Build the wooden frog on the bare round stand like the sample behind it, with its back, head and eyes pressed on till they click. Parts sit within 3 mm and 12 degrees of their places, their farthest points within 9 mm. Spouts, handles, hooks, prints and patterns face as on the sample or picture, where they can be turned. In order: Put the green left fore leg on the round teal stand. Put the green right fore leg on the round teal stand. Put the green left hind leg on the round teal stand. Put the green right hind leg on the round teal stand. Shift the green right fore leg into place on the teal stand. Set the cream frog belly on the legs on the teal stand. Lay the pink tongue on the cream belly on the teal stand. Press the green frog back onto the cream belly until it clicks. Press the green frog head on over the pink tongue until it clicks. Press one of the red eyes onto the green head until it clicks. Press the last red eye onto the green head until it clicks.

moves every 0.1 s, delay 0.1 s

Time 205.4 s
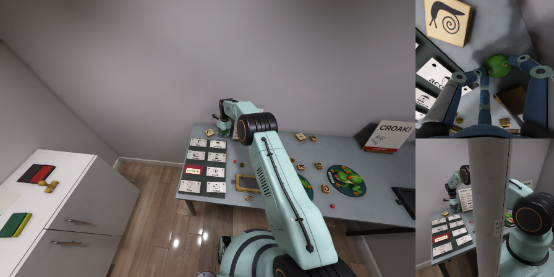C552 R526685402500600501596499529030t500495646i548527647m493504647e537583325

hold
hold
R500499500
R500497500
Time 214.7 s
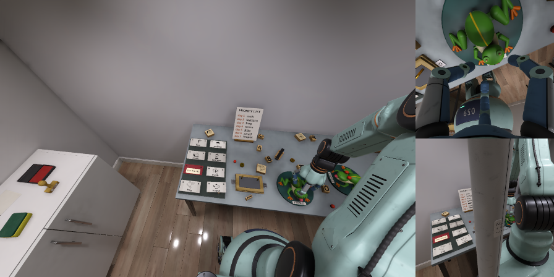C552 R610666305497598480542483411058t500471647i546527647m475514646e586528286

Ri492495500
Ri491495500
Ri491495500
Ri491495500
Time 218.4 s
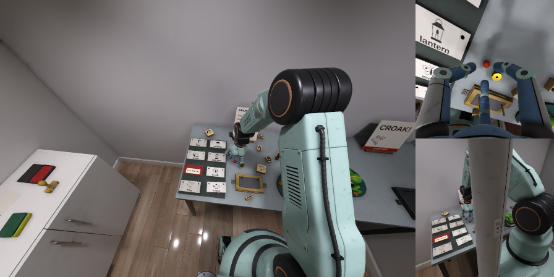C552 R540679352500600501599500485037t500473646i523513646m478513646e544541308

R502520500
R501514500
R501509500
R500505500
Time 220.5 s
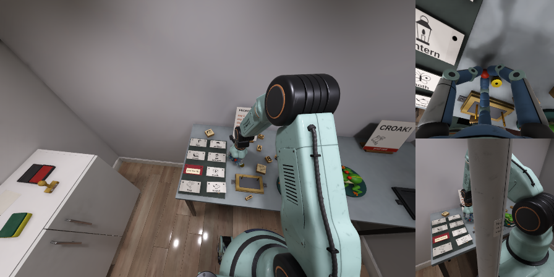C552 R541682352500600501599500486011t500487645i512507645m488507645e545545310

R516450490500488500500
R528454483500483500500
R540468476499481500500
R549485470499481500500
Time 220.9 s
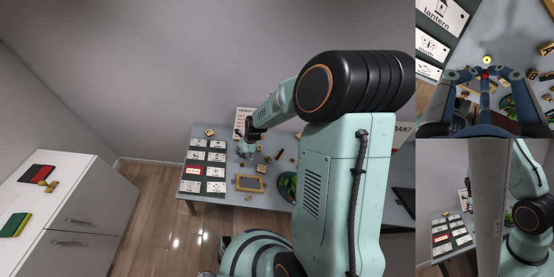C552 R550662346500600501600500506011t500487645i512507645m488507645e549530298

R553496468499481500500
R553499468500480499500
R555500467500480499500
R555501467499480499500
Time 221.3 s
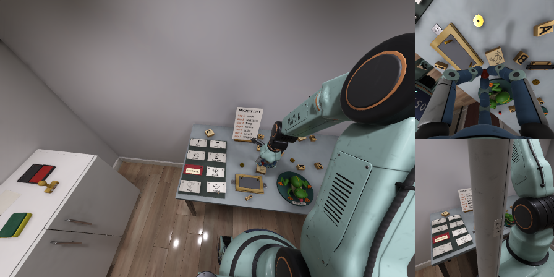C552 R573660332500600501594500535011t500487645i512507645m488507645e561523289

R554501468499481499500
R554501467499480499500
R554501468500480499500
R554501468500481499500
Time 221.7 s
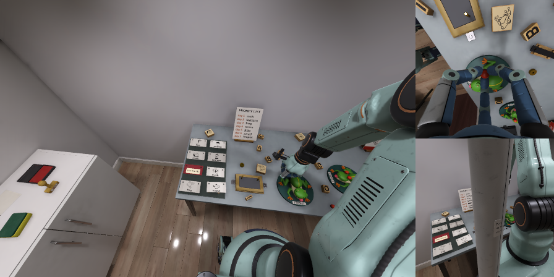C552 R596660317499600501579500561011t500487645i512507645m488507645e573521282

R550503470499483499500
R543507475499485499500
R531515482499489499500
R520520489500494499500
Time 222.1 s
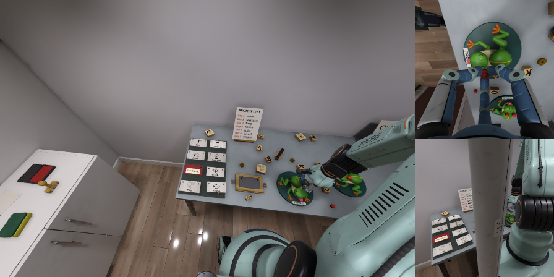C552 R616662305499600501563500578011t500487645i512507645m488507645e585522277

R509518495
R503514499
hold
hold
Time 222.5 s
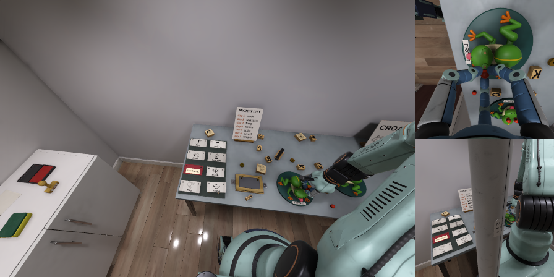C552 R620669303500600501560500580011t500487645i512507645m488507645e592527279

R500500500
hold
hold
R500502500499499500500
R500504500
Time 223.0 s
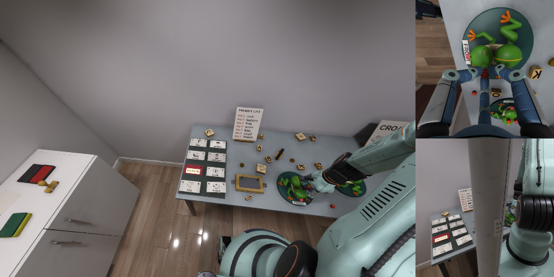C552 R620669303500600500560500580011t500487645i512507645m488507645e592527280

R500505500
R500506500
R499506500
R500505500
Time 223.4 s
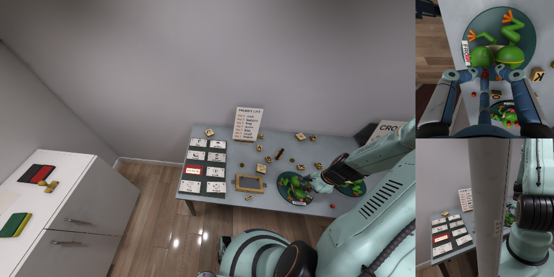C552 R620672303500600500559500580011t500487645i512507645m488507645e593529281

R500504500
R500503500
R500502500
hold
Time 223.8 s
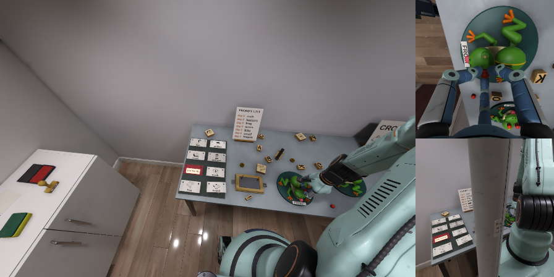C552 R620673303500600500559500580011t500487645i512507645m488507645e594530282

hold
R500503500
R499505500
R498506500
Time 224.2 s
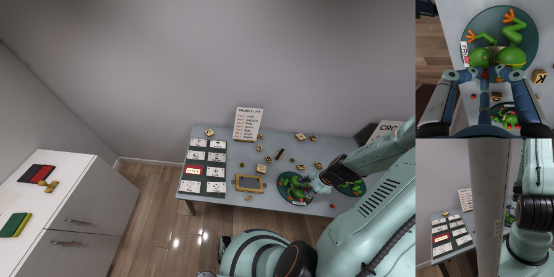C552 R620674303500600500559500580011t500487645i512507645m488507645e594531282

R498506500i474483480m528484479
R498507500
R497507500i472484479
hold
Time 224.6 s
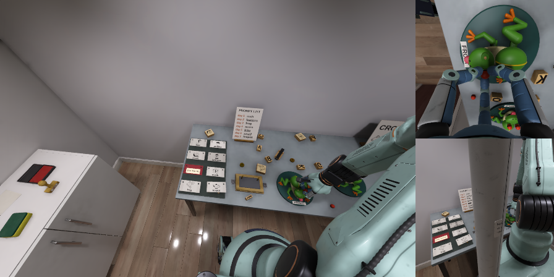C552 R620674303500600500559500581011t500488644i511507644m488507645e595531283

hold
R499503500t500520488i474484480m527484480
R500499500t500518490i476485483m525486483
R500498500t500517491i478486485m523487485
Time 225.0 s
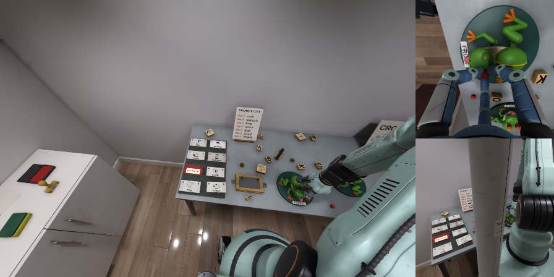C552 R620674303500600500559500581011t500488644i511507645m488507645e595531282

R501497500t500516491i479487485m522488485
Rt500516491i479488486m521488486
Rt500516491i480488486m520489487
Ri480489487m519489488
R501498500
Rt500512494i485492491m514492492
R501497500t500504498i495497497m505497497
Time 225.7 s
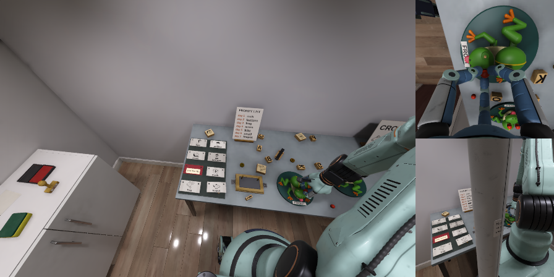C552 R620674303500600500559500580012t500487645i512507645m488507645e594530282

Rt500499500i501500500m499500500
R501497500t500497500i502501500m497502500
R501497500t500496500i503502500m496503500
R500498500m497502500
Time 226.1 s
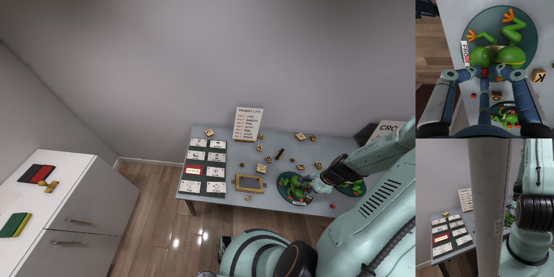C552 R620673303500600500559500580017t500484646i515508646m486508645e594530282

R500498500t500497500i503502500m498502500
R500494500t500497501i503502501m498501501
R500489500t500497501m497501501
R499483499t500497501i502501501m498501501
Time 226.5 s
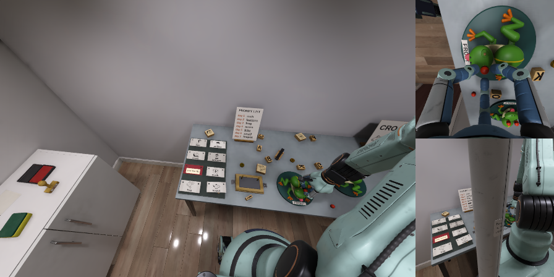C552 R620671303500600500559500580025t500480646i518510646m483510646e593529281

R499480499t500498500
R500486500i501501500m499501500
hold
hold
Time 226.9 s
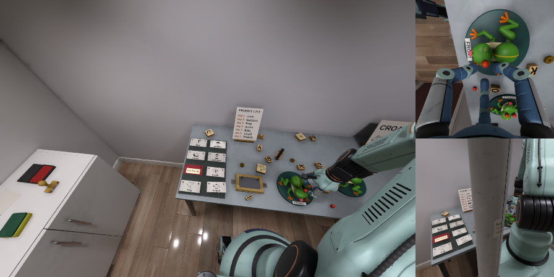C552 R620664303500600500559500580029t500477646i519511647m481511646e590524277

R500500500
hold
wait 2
R500499500
hold
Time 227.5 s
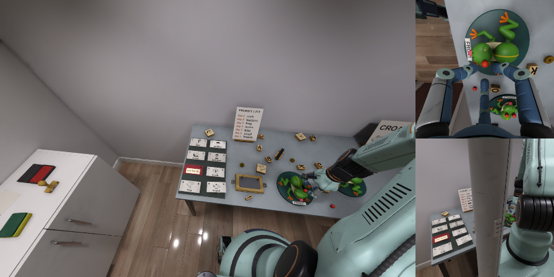C552 R620664303500600500559500580029t500477646i519511646m480511646e589524277

R500500500
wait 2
R504494499t500498500i502501500m499501500
R510489496
R526490490500497500500t500499500
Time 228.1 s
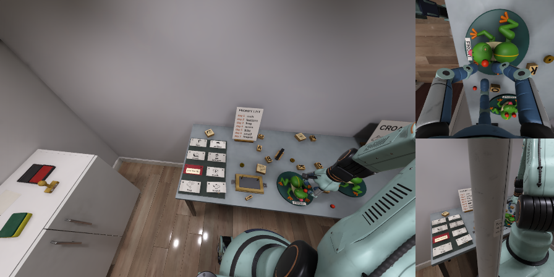C552 R621663303500600500559500580030t500477646i520512646m480511646e589524276

R543495484500494500500
R554500480500491500500
R558504478500490500500
R551515481500490499500
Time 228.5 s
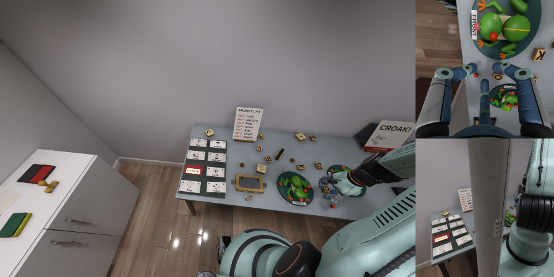C552 R638660296500600500552500585033t500476646i521512647m480512646e597525271

R539526485500491499500
R524532491500494499500
R511531496500497499500
R502523500
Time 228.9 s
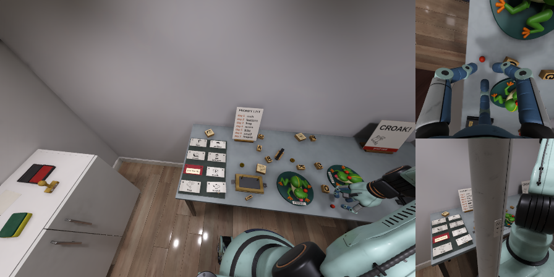C552 R655670290499600500541500591033t500476646i521512647m479512646e611535270

R499515500
hold
R500502500
hold
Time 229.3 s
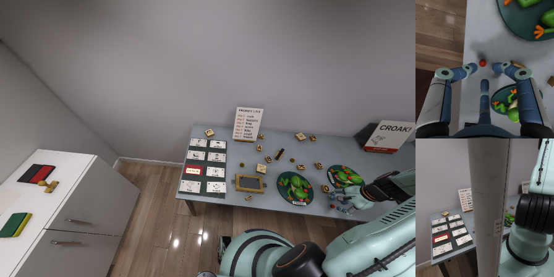C552 R656677289500600500540500591033t500476646i521512647m479512646e614540272

hold
R500508498
R500517497
R501520497
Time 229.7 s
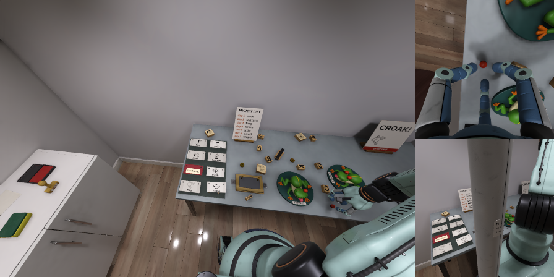C552 R656680289500600500541500591033t500476646i521512647m479512646e615541272

R501519498500499500500
R500514499
R500509500
R500504500
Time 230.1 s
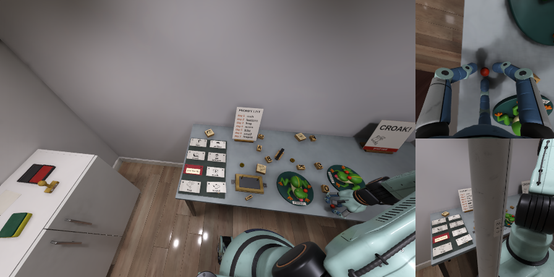C552 R656687288500600500540500592033t500476646i521512647m479512646e619547273

hold
hold
Rt500505500i495497500m504497500
Rt500511500i490494500m510494500
Rt500512500i490494500
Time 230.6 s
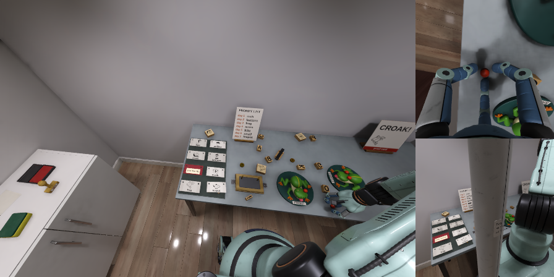C552 R656687288500600500540500592027t500479646i519511647m481511646e619547274

Rt500505498i494496497m506497497
Rt500513493i482490489m518490489
Rt500522486i472484479m527484479
Rt500524485i470484477m529483477
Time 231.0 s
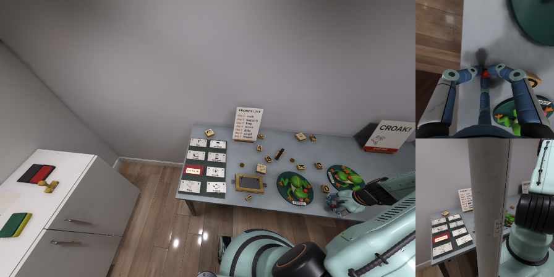C552 R656688288500600500540500592012t500486645i513507645m488507645e619547273

Rm528484478
Ri471484478
Rt500522486
Rm527483478
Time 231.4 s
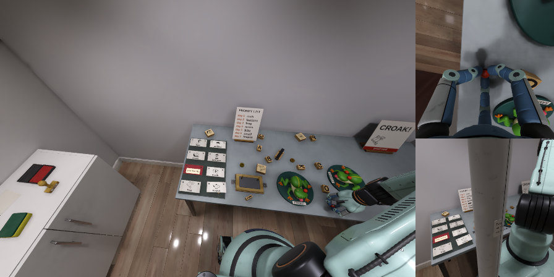C552 R656688288500600500540500592011t500487645i512507645m489507645e619547274

R500499500
R500493500
R500484500
R498469501500497500500
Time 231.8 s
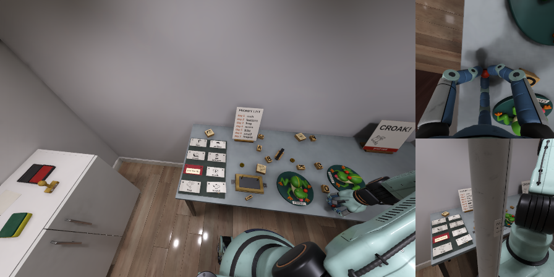C552 R656686288500600500540500592011t500487645i512507645m489507645e619546273

R495457502500493500500
R486452505499485500500
R474455509499478500500
R460468514500475501500
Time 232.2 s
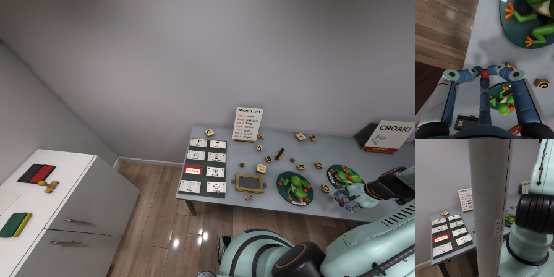C552 R651667290501600500524500597011t500487645i512507645m489507645e609534270

R450482518500474501500
R447493520500474500500
R446499519500475501500
R450504517500478501500
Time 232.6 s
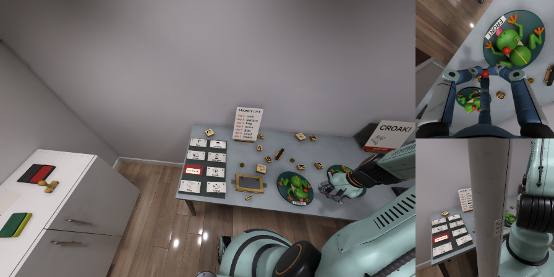C552 R630660298501600500485500599011t500487645i512507645m489507645e594523271

R458507515500482501500
R470513511500487501500
R481519507500493501500
R492518503
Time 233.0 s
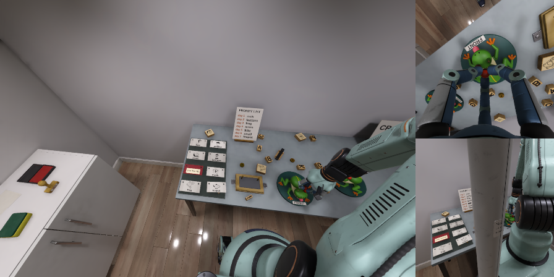C552 R614664304500600500462500592011t500487645i512507645m489507645e586523277

R498512501500499500500
R500506500
hold
hold
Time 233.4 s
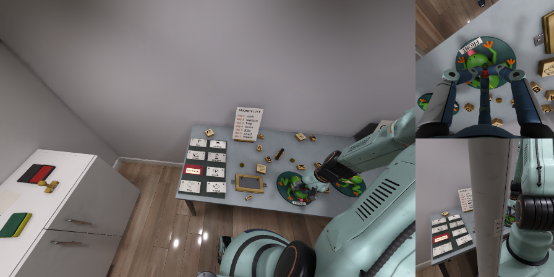C552 R612669304500600500460500592011t500487645i512507645m489507645e588526281

R500502500501501500500
R500504500
R500505500500501500500i470485477m527482478
R500506500
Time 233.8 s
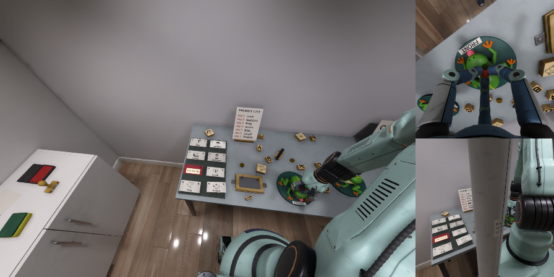C552 R612670304500600500461500592011t500487645i512507645m489507645e588526281

R500506500
R501505500
R500504500
R500504500
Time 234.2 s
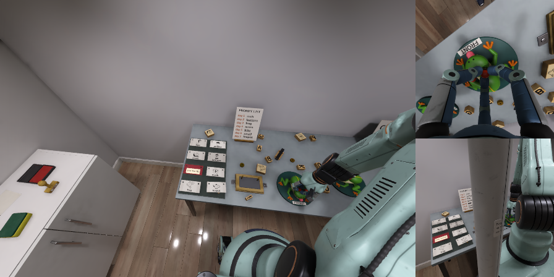C552 R612672304500600500461500592011t500487645i512507645m488507645e590528283

hold
hold
hold
R500502500
R501504500
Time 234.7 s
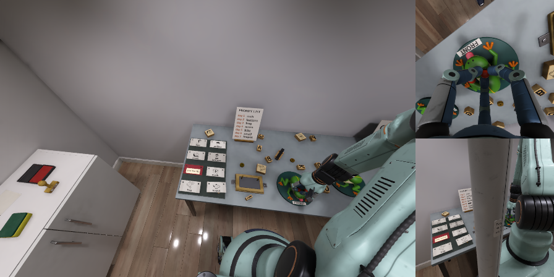C552 R612673304500600500461500592011t500487645i512507645m488507645e590529283

R501505500
R502506500
R502506500
R503506500
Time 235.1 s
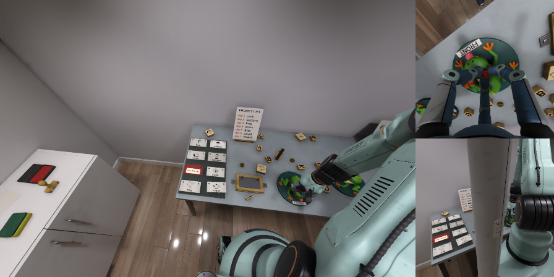C552 R613674304500600500461500592011t500488644i512508645m489507645e591530284

Ri471483478m528484478
hold
hold
R501502500t500519489i473484480m525484481
R500498500t500517491i475486483m523485484
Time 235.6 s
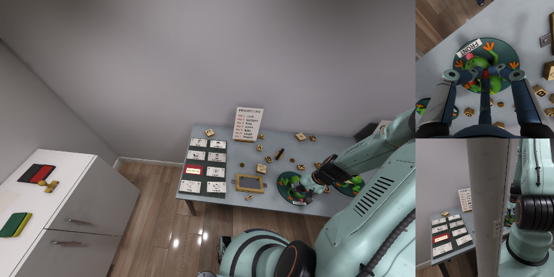C552 R613674304500600500461500592011t500488644i513507645m489508644e591530284

R500497500t500516491i476487484m521486485
R499496500t500516491i478488485m521487486
Ri479489486m520487486
Rt500516491i479489487m520488486
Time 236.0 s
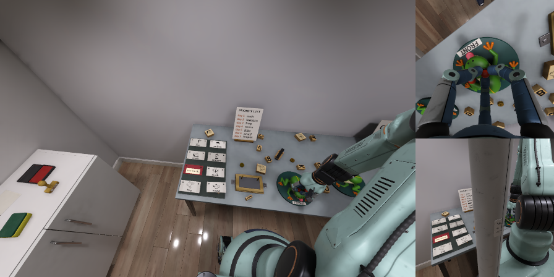C552 R612673304500600500461500592011t500487645i513506645m489507645e590529283

Ri480490487
Ri480490488m520489487
Rt500512494i485492492m515491491
R499497500t500504498i495497497m505497497
Rt500499500i501500500m499500500
R499496500t500497500i502502500m498502500
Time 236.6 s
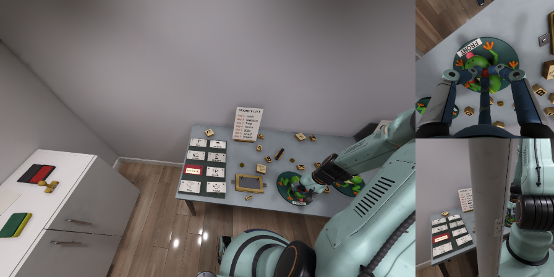C552 R612673304500600500461500592013t500486646i513507646m488507646e590529283

Rt500496500i504503500m496502500
R500498500m497502500
R500497500t500496500i503502500m496502500
R500491500i502502500
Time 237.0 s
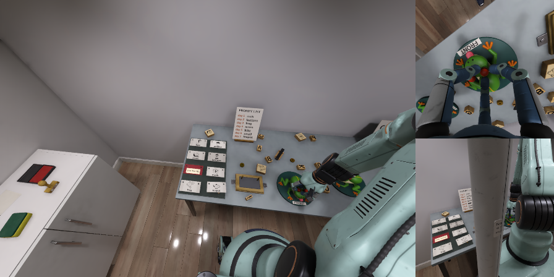C552 R612672304500600500461500592021t500482646i517509646m484509646e590528283

R500482499t500497501m497501501
R500470499i501501501
R500462500
R500464500
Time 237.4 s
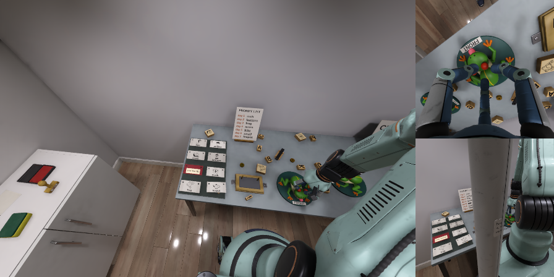C552 R612664304500600500461500592027t500478647i519511646m481511646e585523277

R500471500
R500484500
hold
hold
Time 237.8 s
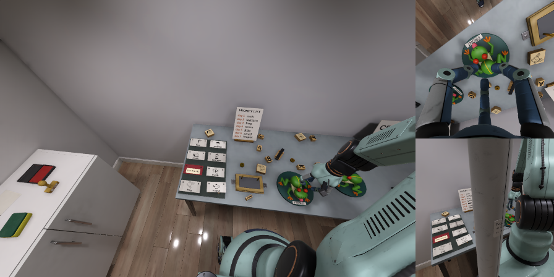C552 R612651304500600501461500592028t500478647i519511647m481511647e579516270

hold
hold
hold
hold
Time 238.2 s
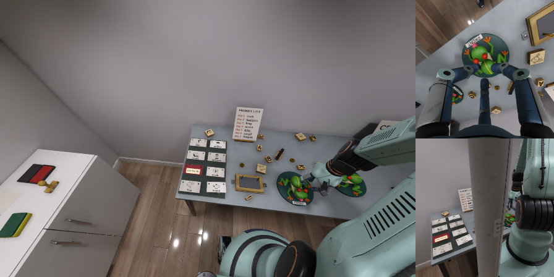C552 R612652304500600500461500592028t500478647i519511647m481511647e579516270

hold
hold
hold
hold
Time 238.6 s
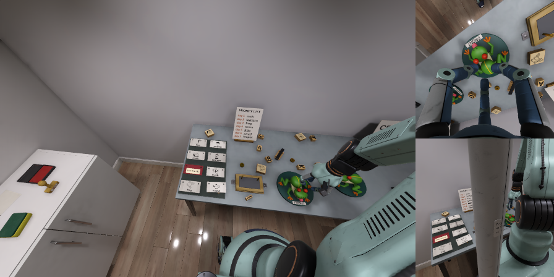C552 R612652304500600500461500592028t500478647i519511647m481511647e579516270

hold
hold
hold
hold
